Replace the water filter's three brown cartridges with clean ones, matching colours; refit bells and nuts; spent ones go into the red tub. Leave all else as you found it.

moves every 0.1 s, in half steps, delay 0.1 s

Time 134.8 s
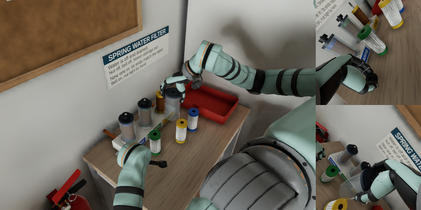C539 R516615386499600501411499545051t512508605i518571606m503571605e593608408 L484658356500600500519500402021t514477604i519444605m504442604e486627261

R526574434498494499500e519538485
R522586446498494499500
R517590455
R513584470497496500500
R508570483
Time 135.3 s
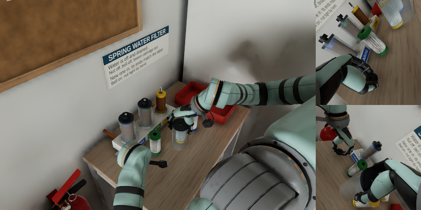C539 R520636372500600500409500541051t512508605i518571606m503571605e600620403 L484658356500600500519500402021t514477604i519444605m504442604e486627261

R506546492
R504524498500500500500
R503510500
hold
hold
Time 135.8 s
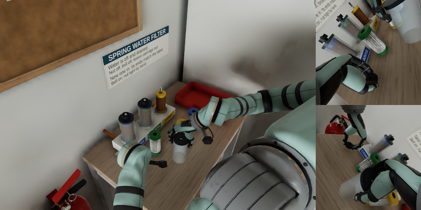C539 R521646371500600500408500540051t512508605i518571606m503571605e602623401 L484658356500600500519500402021t514477604i519444605m504442604e486627261

hold
hold
R503494500
R504494501
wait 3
R503496500500498500500t500514498i499491499m501495499
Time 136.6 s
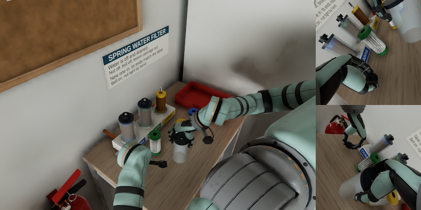C539 R521646371500600500408500540051t512508605i518571606m503571605e602623401 L484658356500600500519500402021t514477604i519444605m504442604e486627261

R503496500500496500500t501500500i500499500m500499500
R503496500500500500500t500499500i500501500m500501500
Rt500499500i500502500m500502500
R501498498500502500500t500499500i500502500m500503500
Rt500499500i500503500m500503500
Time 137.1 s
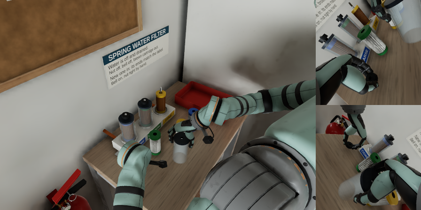C539 R521646371500600500408500540056t513505605i518573605m503573605e602623401 L484658356500600500519500402021t514477604i519444605m504442604e486627261

R503496500t500493500i500507500m500508500 Lt501478492
R503492500t500494500
R503468500
R503438500
R499424512502502501500
